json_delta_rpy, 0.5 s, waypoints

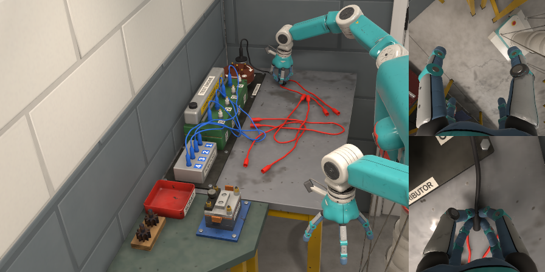R 373 -762 821, 11 -12 -99, -99 -1 -11, 15, tips 0 -12 122, 12 0 123, 0 16 123, -17 0 123. L 328 346 984, 0 -1 -100, -1 -100 1, 126, tips 0 73 123, 73 0 123, 0 -73 123, -73 0 123. Base. Camera 528 1243 1881, 8 -83 -55, -100 -4 -9

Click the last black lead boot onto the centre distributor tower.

{"right": {"position": {"x": 1.6, "y": -0.5, "z": 15.7}, "rotation": {"roll": 0.1, "pitch": -0.7, "yaw": 0.5}, "grip": 0.00, "thumb": {"thumb_x": 0.0, "thumb_y": 20.7, "thumb_z": -12.9}, "index": {"index_x": -29.8, "index_y": 0.0, "index_z": -21.9}, "middle": {"middle_x": 0.0, "middle_y": -31.1, "middle_z": -21.0}, "ring": {"ring_x": 31.1, "ring_y": 0.0, "ring_z": -21.0}}, "left": {"position": {"x": 0.1, "y": 0.0, "z": 0.0}}}
